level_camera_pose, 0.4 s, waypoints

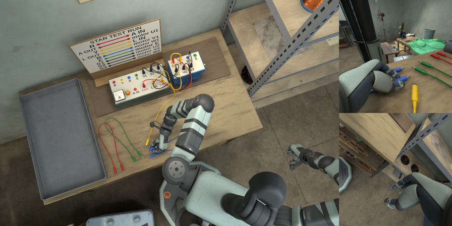R 578 1297 100, 2 94 -33, -9 33 94, 17, tips 12 19 104, 13 60 105, 6 36 62, -8 34 55. L -94 1437 157, -67 71 -23, -32 1 95, 2, tips 14 -29 105, 13 -51 106, 5 -36 62, -8 -34 55. Base. Camera 2268, 0 97 24, 100 0 0
R644824275502594467491533594017t500500500i500500500m500500500r500500500 L477859289433571477468501595002t500500500i500500500m500500500r500500500 B500500500

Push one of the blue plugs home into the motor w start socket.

R644824275502594467491533594016 L476860290434571477468500595000t501480492i503519491m500500495r500500496
